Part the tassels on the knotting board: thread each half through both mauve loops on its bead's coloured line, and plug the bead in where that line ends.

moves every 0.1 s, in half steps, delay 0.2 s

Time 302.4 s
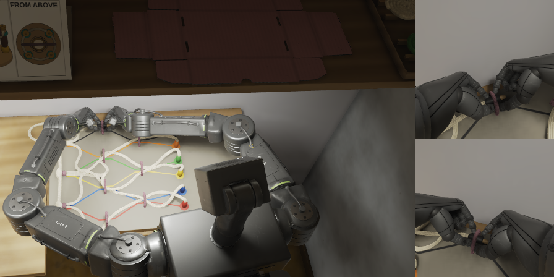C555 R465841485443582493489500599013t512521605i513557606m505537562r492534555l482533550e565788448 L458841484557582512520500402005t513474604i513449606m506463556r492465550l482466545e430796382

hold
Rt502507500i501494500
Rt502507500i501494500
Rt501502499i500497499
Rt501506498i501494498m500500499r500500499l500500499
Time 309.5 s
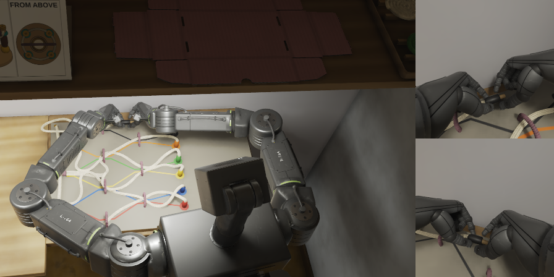C555 R486834487446584495491500600013t512521605i512557605m506536562r492534555l482533550e587785455 L476838487556582512521500402004t513472605i513448606m505463556r492467551l483467546e433795387

R574510434499488506500e585510500 L508504458499496502500
R549530447 L509508440500496504500e476492461
R517540466499496502500 L512510431500496504500
R492542482498504499500 L520510440
R481534489500508500500 L532510456499498502500
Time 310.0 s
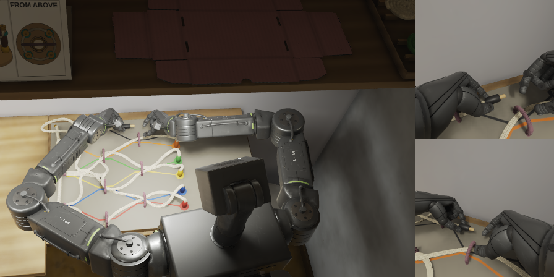C555 R498835477443582492485500599013t512521605i512557605m506536562r492534555l482533550e601787456 L477839480554583513523500403004t513472605i513448606m505463556r492467551l483467546e429794381

R485522494 L541506477
R493510496 L549504491
L550502501
L548502504
Rt501501499 L532500504
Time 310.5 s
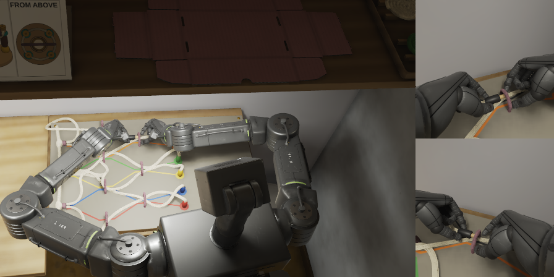C555 R495841476443582493488500599013t512521605i512557605m506536562r492534555l482533550e598791455 L485841474553584513524500403004t513472605i513448606m505463556r492467551l483467546e429796380

hold
hold
Rt501500500i500498500 L504498498
Ri501496500
Rt501499500
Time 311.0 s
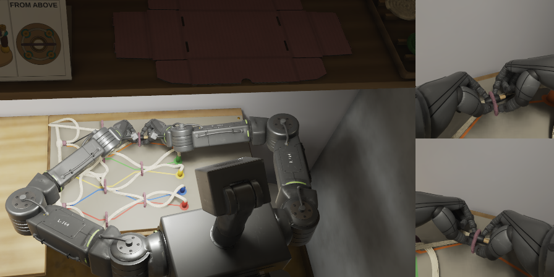C555 R495841476443582493488500599013t512521604i512557605m506536562r492534555l482533550e597791455 L489841475553584513524500403004t512472605i513448606m505463556r492467551l483467546e431797382

Ri500496500
Ri500496500
Ri500496500
Rt500502500i500498499
Rt501506499i501496498m500500498r500500498l500500499
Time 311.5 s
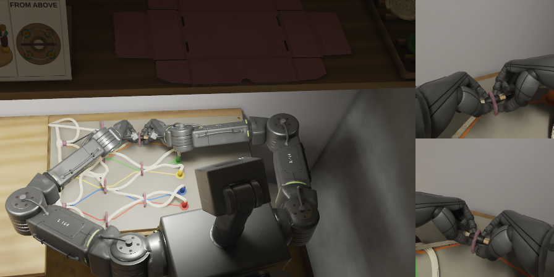C555 R495841476443582493488500599011t512520604i513552605m506536562r492534555l482533550e598791455 L489841475553584513524500403004t512472605i513448606m505463556r492467551l483467546e431797382

Rm500500497l500500498
Rt501506499i501496499r500500497l500500498
Rm500500497l500500498 Lt503494498i501506498r499499499l500499499
Rt501501500i500498500m500500497r500500498l500500498
Ri500497499r500501498 Lr500499500
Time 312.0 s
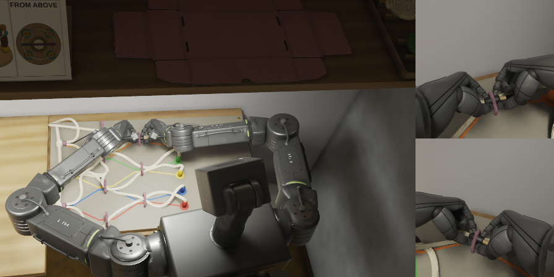C555 R495841476443582493488500599006t512525604i514550605m506536559r492534552l482533547e598791455 L489841475553584513524500403004t512473605i513448606m505463556r492466550l482467546e431797382

Rl500501499 Lm500500501
Ri500496499
Rt500501500
hold
hold
